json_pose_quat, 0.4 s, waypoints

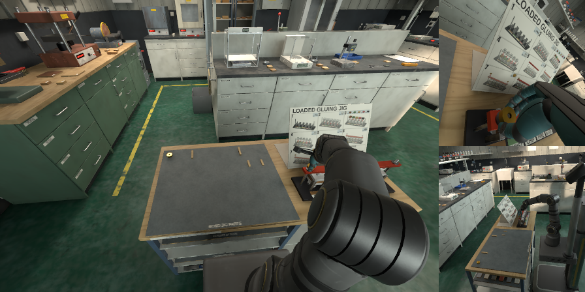R 407 -257 144, -1 2 -100, 71 -70 -2, 19, tips 12 24 104, 18 57 105, 3 54 105. Base. Camera 22 149 633, 74 -8 -67, -10 -99 0
{"arm": {"position": [0.407, -0.257, 0.144], "rotation": [0.008, -0.922, -0.386, 0.000], "gripper": 0.019, "thumb": [0.012, 0.024, 0.104], "index": [0.018, 0.057, 0.105], "middle": [0.003, 0.054, 0.105]}, "base": [0.000, 0.000, 0.000]}

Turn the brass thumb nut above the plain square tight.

{"arm": {"position": [0.408, -0.257, 0.145], "rotation": [0.003, -0.999, 0.041, -0.003], "gripper": 0.004, "thumb": [0.016, 0.038, 0.100], "index": [0.017, 0.046, 0.102], "middle": [0.003, 0.048, 0.103]}}
